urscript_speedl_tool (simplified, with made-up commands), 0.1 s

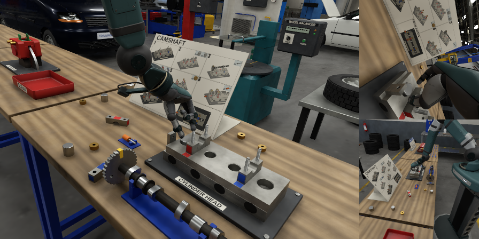R 42 328 596, 36 90 -26, 60 0 80, 22, tips 15 21 124, 15 73 126, 7 43 71. Base. Camera 1279, 3 45 89, 100 -7 0

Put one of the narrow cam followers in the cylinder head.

speedl(in_tool([0.093, 0.052, -0.184, -0.07, 0.04, -0.27]), a=5)
rq_move(195)
set_thumb([0.000, 0.000, 0.000])
set_index([0.000, 0.000, 0.000])
set_middle([0.000, 0.000, 0.000])
set_base([0.000, 0.000, 0.00])
